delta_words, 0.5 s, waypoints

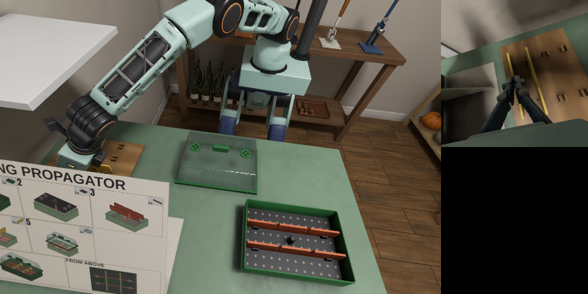R -377 531 323, -52 85 4, 12 2 99, 4. Base. Camera 584, 5 76 65, 100 -7 0

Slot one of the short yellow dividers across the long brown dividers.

R right 142 up 88 near 5 ccw 18 close 3 B500500500
